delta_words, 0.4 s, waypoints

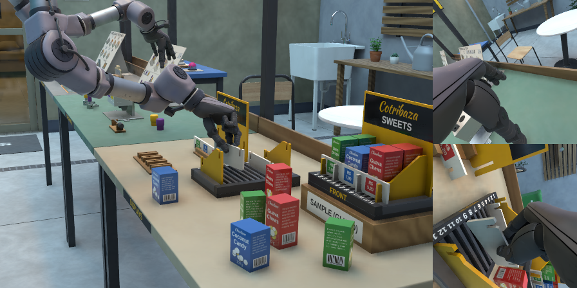R 34 362 1370, 33 82 -47, 82 -1 57, 0, tips 15 39 124, 21 53 126, 5 53 125, -12 42 56, -28 39 51. L -182 208 2041, 20 97 13, -21 17 -96, 96, tips 15 12 123, 26 -105 124, 5 -106 125, -16 -106 122, -40 -102 103. Base. Camera 460, 0 25 97, 100 -1 0

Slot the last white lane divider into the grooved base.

R right 13 down 13 near 9 cw 5t505527488i499483493m500489494r500501499l500501500 L right 0 tipaway 0 B500500500
